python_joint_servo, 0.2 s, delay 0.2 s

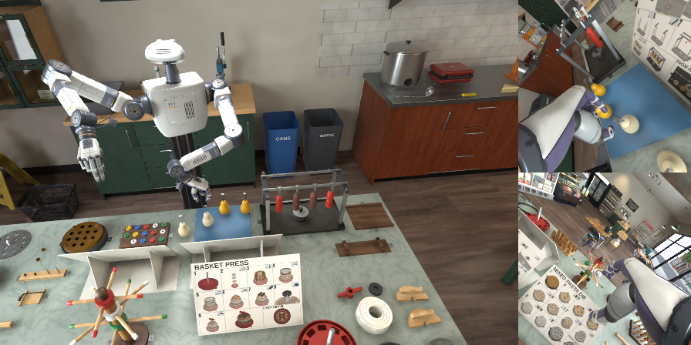R joints 11 131 -14 121 86 -26 50, 499 -418 531, 26 -2 -97, 96 -8 26, 78, tips 15 0 125, 24 93 126, 7 93 126, -10 40 66, -21 39 60. L joints 73 -4 -102 82 -116 111 -19, 453 -44 194, -2 -4 -100, -30 -95 4, 17, tips 15 -25 124, 16 -69 125, 6 -43 75, -10 -40 66, -21 -39 60. Torso joints 888. Base. Camera 1631 -268 1274, -71 33 -62, 44 90 -3
right.servo_j([0.193, 2.282, -0.250, 2.113, 1.502, -0.451, 0.864])
right.gripper.move(0.078)
right.move_thumb(0.015, 0.000, 0.125)
right.move_index(0.024, 0.093, 0.126)
right.move_middle(0.007, 0.093, 0.126)
right.move_ring(-0.010, 0.040, 0.066)
right.move_little(-0.021, 0.039, 0.060)
left.servo_j([1.279, -0.076, -1.782, 1.435, -2.020, 1.931, -0.324])
left.gripper.move(0.017)
left.move_thumb(0.015, -0.025, 0.124)
left.move_index(0.016, -0.069, 0.125)
left.move_middle(0.006, -0.043, 0.075)
left.move_ring(-0.010, -0.040, 0.066)
left.move_little(-0.021, -0.039, 0.060)
torso.move(0.888)
base.move(0.000, 0.000, 0.000)

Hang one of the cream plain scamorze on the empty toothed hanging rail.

right.servo_j([0.195, 2.283, -0.250, 2.112, 1.507, -0.453, 0.860])
left.servo_j([1.224, -0.076, -1.784, 1.425, -2.124, 1.957, -0.375])
left.move_index(0.015, -0.069, 0.125)
left.move_middle(0.006, -0.043, 0.074)
left.move_ring(-0.011, -0.040, 0.066)
left.move_little(-0.021, -0.039, 0.059)
